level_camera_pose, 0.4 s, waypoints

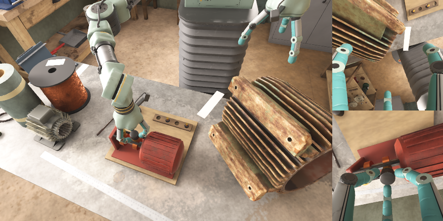R -145 606 367, 0 100 0, 38 0 -92, 35, tips 0 -26 147, 21 12 146, -23 13 146. L 285 350 506, 0 100 0, -99 0 16, 142, tips 0 82 147, 71 -41 147, -71 -41 147. Camera 768, -4 79 61, 100 5 0
R464652342500600500538500408035t500500500i500500500m500500500 L571588377500600500401500516142t500500500i500500500m500500500

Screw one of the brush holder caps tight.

R464651342500600500598500479038i502501500m499500500 L571588377500600500401500517142
